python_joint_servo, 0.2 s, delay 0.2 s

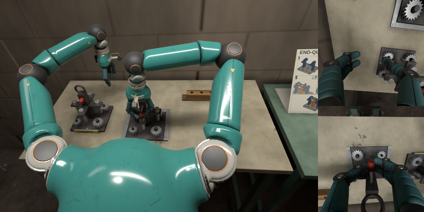R joints 139 47 -75 118 117 -85 10, 339 14 1002, 1 6 -100, -3 100 6, 11, tips 0 -14 145, 12 14 146, -12 14 146. L joints 126 62 -79 79 -75 99 -133, 582 201 996, 0 1 -100, -100 -4 0, 50, tips 0 34 145, 12 -33 147, -12 -33 147. Torso joints 379. Base. Camera -199 -137 1571, 71 10 -70, 7 -100 -7
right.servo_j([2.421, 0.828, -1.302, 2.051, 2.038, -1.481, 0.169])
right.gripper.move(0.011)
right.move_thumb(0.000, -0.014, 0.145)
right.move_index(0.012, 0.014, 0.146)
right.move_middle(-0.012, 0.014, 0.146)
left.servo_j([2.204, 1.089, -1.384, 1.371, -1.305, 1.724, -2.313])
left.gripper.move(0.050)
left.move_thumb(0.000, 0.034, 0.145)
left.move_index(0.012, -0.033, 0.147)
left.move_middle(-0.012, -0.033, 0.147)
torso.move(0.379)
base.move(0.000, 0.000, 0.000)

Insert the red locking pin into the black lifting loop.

right.servo_j([2.399, 0.830, -1.311, 1.989, 2.015, -1.502, 0.105])
right.gripper.move(0.000)
right.move_thumb(0.000, 0.007, 0.135)
right.move_index(0.012, -0.005, 0.138)
right.move_middle(-0.012, -0.003, 0.138)
left.servo_j([2.204, 1.087, -1.385, 1.367, -1.306, 1.724, -2.315])
left.move_middle(-0.012, -0.033, 0.146)
